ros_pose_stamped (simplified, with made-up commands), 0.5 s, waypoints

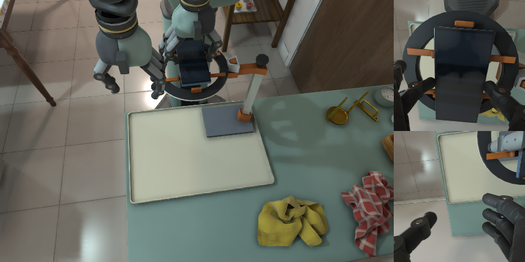R 468 -285 385, -1 -1 -100, 16 99 -1, 63, tips 0 -41 145, 23 40 146, 0 40 146, -23 40 146. L 379 -133 341, 0 0 -100, 14 99 -1, 65, tips 0 43 145, 23 -78 145, 0 -40 147, -23 -77 145. Base. Camera 827 -273 806, -46 17 -87, 28 96 4
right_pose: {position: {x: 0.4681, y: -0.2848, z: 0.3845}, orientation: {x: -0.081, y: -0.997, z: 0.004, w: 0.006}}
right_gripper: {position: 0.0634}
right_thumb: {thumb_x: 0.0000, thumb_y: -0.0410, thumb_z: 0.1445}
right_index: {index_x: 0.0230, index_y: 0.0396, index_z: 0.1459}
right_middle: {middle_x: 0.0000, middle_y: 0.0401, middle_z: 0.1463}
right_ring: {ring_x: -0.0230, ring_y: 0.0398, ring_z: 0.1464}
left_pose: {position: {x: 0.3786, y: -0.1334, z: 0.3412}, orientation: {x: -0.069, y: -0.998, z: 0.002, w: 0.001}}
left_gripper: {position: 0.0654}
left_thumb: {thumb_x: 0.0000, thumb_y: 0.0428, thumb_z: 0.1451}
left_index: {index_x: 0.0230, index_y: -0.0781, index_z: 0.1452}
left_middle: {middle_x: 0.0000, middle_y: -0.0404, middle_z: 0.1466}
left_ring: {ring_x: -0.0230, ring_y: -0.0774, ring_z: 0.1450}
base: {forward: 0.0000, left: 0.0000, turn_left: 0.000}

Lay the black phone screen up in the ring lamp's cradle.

right_pose: {position: {x: 0.4675, y: -0.2857, z: 0.3845}, orientation: {x: -0.081, y: -0.997, z: 0.004, w: 0.006}}
right_gripper: {position: 0.0631}
right_thumb: {thumb_x: 0.0000, thumb_y: -0.0414, thumb_z: 0.1445}
right_index: {index_x: 0.0230, index_y: 0.0403, index_z: 0.1459}
right_middle: {middle_x: 0.0000, middle_y: 0.0403, middle_z: 0.1463}
right_ring: {ring_x: -0.0230, ring_y: 0.0400, ring_z: 0.1463}
left_pose: {position: {x: 0.3783, y: -0.1352, z: 0.3398}, orientation: {x: -0.069, y: -0.998, z: 0.005, w: 0.004}}
left_gripper: {position: 0.0505}
left_thumb: {thumb_x: 0.0000, thumb_y: 0.0282, thumb_z: 0.1432}
left_index: {index_x: 0.0230, index_y: -0.0777, index_z: 0.1453}
left_middle: {middle_x: 0.0000, middle_y: -0.0183, middle_z: 0.1426}
left_ring: {ring_x: -0.0230, ring_y: -0.0781, ring_z: 0.1451}
base: {forward: -0.0001, left: 0.0000, turn_left: 0.000}
